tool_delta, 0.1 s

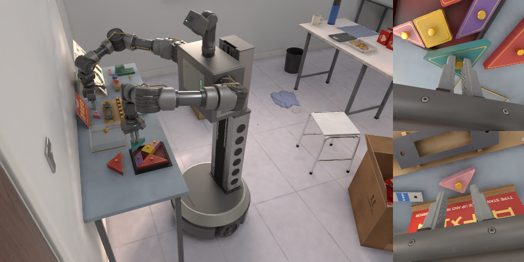R -620 1017 1486, 0 100 0, 33 0 -95, 37. L -313 994 1148, 0 100 -1, -84 -1 -55, 12. Base. Camera 1096, 0 63 78, 100 0 0

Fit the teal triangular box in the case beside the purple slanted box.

R500501500500500500500 L497498506500499491489 B500500500
